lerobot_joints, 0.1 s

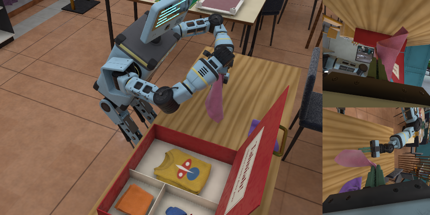R joints 128 26 -63 78 -57 88 -127, 520 -38 1193, -13 68 -72, -12 71 70, 3. L joints 127 48 -115 111 -1 28 81, 467 37 979, -3 -96 -29, 100 -3 0, 3. Torso joints 384. Base. Camera 793 -1297 2056, -32 67 -67, 90 44 0
{"right_j1.pos": 128.2, "right_j2.pos": 26.1, "right_j3.pos": -63.3, "right_j4.pos": 77.8, "right_j5.pos": -57.0, "right_j6.pos": 88.4, "right_j7.pos": -127.3, "right_grip.pos": 2, "left_j1.pos": 127.5, "left_j2.pos": 47.5, "left_j3.pos": -114.6, "left_j4.pos": 111.0, "left_j5.pos": -1.4, "left_j6.pos": 28.0, "left_j7.pos": 81.0, "left_grip.pos": 3, "t1.pos": 383.7, "forward.pos": 0.0, "left.pos": 0.0, "turn_left.pos": 0.0}

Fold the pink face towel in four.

{"right_j1.pos": 128.2, "right_j2.pos": 26.1, "right_j3.pos": -63.3, "right_j4.pos": 77.8, "right_j5.pos": -57.0, "right_j6.pos": 88.4, "right_j7.pos": -127.4, "right_grip.pos": 4, "left_j1.pos": 127.5, "left_j2.pos": 47.5, "left_j3.pos": -114.6, "left_j4.pos": 111.1, "left_j5.pos": -1.4, "left_j6.pos": 28.0, "left_j7.pos": 81.0, "left_grip.pos": 4, "t1.pos": 383.7, "forward.pos": 0.0, "left.pos": -0.1, "turn_left.pos": 0.0}
